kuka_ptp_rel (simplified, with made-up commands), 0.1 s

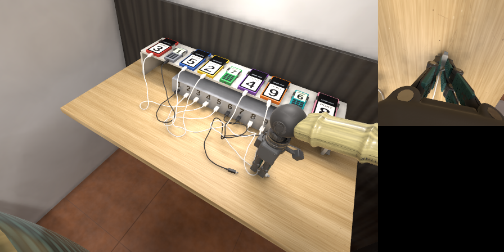R joints 118 71 43 124 86 68 -6, 568 -381 820, 1 0 -100, -84 55 -1, 11. Torso joints 613. Camera 145 -172 1427, 68 7 -73, 16 -98 6

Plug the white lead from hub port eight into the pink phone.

GRIP(6.1)
